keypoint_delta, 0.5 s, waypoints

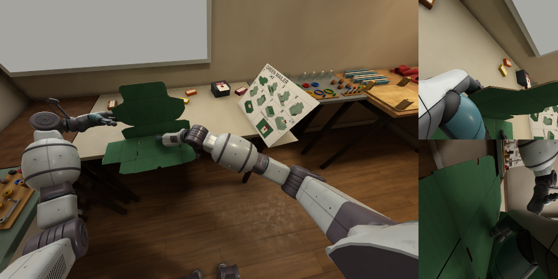R -206 600 519, -20 63 75, -97 -5 -22, 119, tips 19 -14 151, 29 130 153, 6 130 155. L -424 459 505, 99 13 -3, 4 -51 -86, 119, tips 22 14 152, 30 -130 153, 6 -131 154. Base. Head -10 50. Camera 618, 0 77 64, 100 0 0

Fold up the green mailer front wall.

R500510501502502498502503499t514502501i507499501m500500500 L523513409504572504487477538t500500500i500500500m500504501 B500500500
